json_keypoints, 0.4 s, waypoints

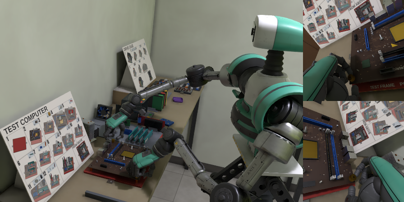R 580 -258 851, 2 2 -100, 80 60 3, 12, tips 18 29 106, 17 68 109, 6 44 74, -10 40 66, -22 39 60. L 440 16 851, 3 0 -100, -99 -10 -3, 13, tips 17 -29 106, 16 -71 110, 6 -43 74, -10 -40 66, -21 -39 60. Base. Camera 436 1056 1565, -1 -94 -35, -100 -3 10
{"right": {"points": [577.9, -261.1, 971.2, 567.7, -268.1, 850.8, 593.0, -248.9, 851.8], "thumb": [17.8, 29.2, 106.5], "index": [17.3, 68.3, 108.8], "middle": [6.2, 43.5, 74.4], "ring": [-9.8, 40.0, 66.4], "little": [-21.5, 38.9, 59.8]}, "left": {"points": [437.1, 16.5, 970.6, 423.9, 14.3, 850.1, 457.1, 17.8, 851.1], "thumb": [17.1, -28.7, 106.4], "index": [16.5, -70.7, 109.7], "middle": [6.2, -43.4, 74.4], "ring": [-9.8, -40.2, 66.2], "little": [-21.4, -38.8, 60.0]}, "base": [0.0, 0.0, 0.000]}

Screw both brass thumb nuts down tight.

{"right": {"points": [592.4, -244.8, 970.0, 582.8, -251.2, 849.6, 606.9, -233.0, 850.5], "thumb": [17.6, 29.3, 106.5], "index": [17.6, 64.4, 107.8], "middle": [6.2, 43.5, 74.5], "ring": [-9.9, 40.0, 66.5], "little": [-20.6, 38.9, 59.5]}, "left": {"points": [458.9, 21.3, 970.5, 447.2, 19.7, 850.1, 477.0, 22.6, 850.9], "thumb": [16.6, -28.8, 105.9], "index": [17.3, -64.6, 107.2], "middle": [6.2, -43.2, 74.2], "ring": [-9.8, -40.2, 66.4], "little": [-21.2, -38.9, 60.1]}, "base": [-0.2, -1.2, -0.002]}
